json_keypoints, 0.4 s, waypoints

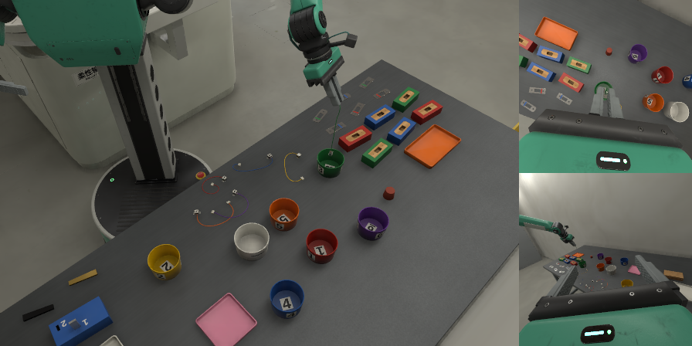R 548 -54 414, 23 97 -7, 97 -23 1, 110. L 388 678 262, 29 40 -87, 80 -60 -1, 9. Camera 1259 443 1010, -65 2 -76, 5 100 -1
{"right": {"points": [520.1, -170.7, 422.9, 484.6, -39.2, 413.4, 611.1, -69.3, 415.1]}, "left": {"points": [352.5, 629.7, 366.6, 399.1, 669.1, 262.2, 376.1, 686.2, 262.4]}}

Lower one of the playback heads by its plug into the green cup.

{"right": {"points": [520.1, -170.5, 422.8, 484.6, -39.0, 413.4, 611.1, -69.1, 415.1]}, "left": {"points": [352.5, 629.7, 366.6, 395.6, 671.7, 262.2, 379.6, 683.6, 262.3]}}
